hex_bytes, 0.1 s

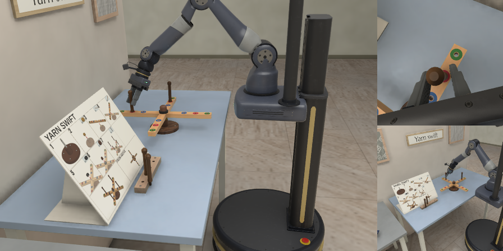R -279 542 1567, -42 86 -30, -58 0 81, 34. Base. Camera 670, -1 39 92, 100 4 0

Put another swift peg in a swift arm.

7FA80374C800800800B1B800800800
